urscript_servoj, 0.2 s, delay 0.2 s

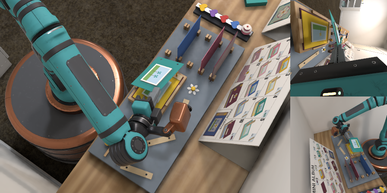R joints 43 -2 117 57 107 -54, 499 -169 161, 19 92 -34, -23 38 90, 0. Base. Camera 584 -568 1140, -11 36 -93, 98 17 -5
servoj([0.7580, -0.0278, 2.0473, 0.9947, 1.8751, -0.9481])
rq_move(254)
set_base([0.000, 0.000, 0.0000])

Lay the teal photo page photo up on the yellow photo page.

servoj([0.7581, 0.0318, 2.0164, 0.9792, 1.9265, -0.6569])
rq_move(255)
